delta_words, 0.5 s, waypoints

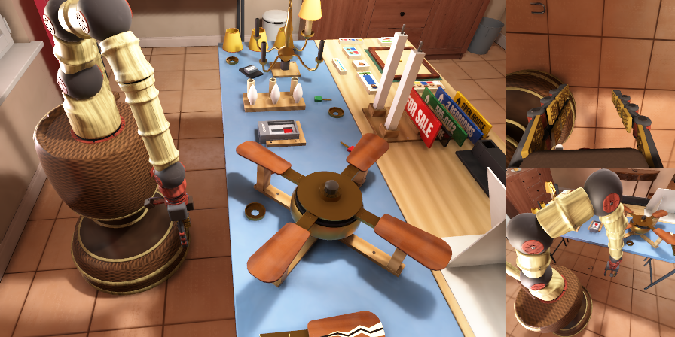R -210 969 671, 2 100 -1, 19 -2 -98, 68. Base. Camera 1530, 1 70 71, 100 -2 0

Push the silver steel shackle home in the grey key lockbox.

R right 89 down 166 near 69 tipnear 4 ccw 17 tipright 2 B500500500
